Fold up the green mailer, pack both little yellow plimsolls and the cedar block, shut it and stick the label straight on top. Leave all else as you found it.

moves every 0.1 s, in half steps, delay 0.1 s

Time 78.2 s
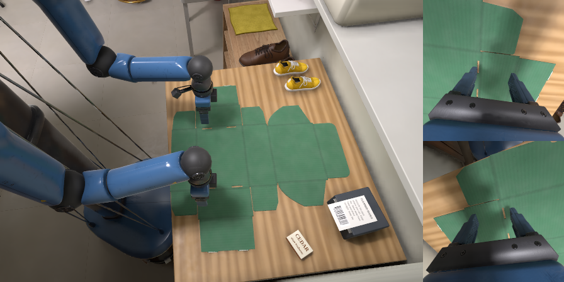C561 R488705316500600500500500600070e408651300 L488706391500600499500501600070e410651405

B503488517
hold
hold
hold
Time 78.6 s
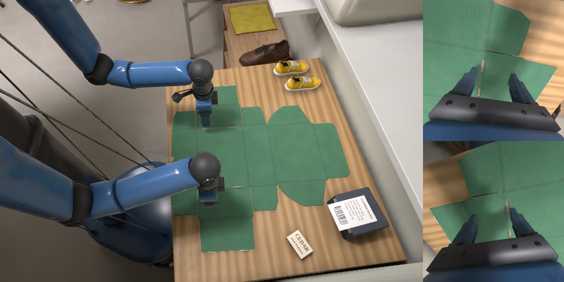C561 R491706314500600501496499600070e414651295 L488705389500600501495499600070e408651400

hold
hold
hold
hold
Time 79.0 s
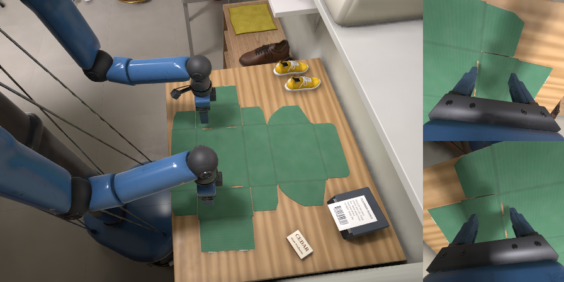C561 R491706316500600500496500600070e413651296 L487705391500600500495500600070e408651401

hold
hold
R496528503 L497532501
R496554496498500499500 L498560495
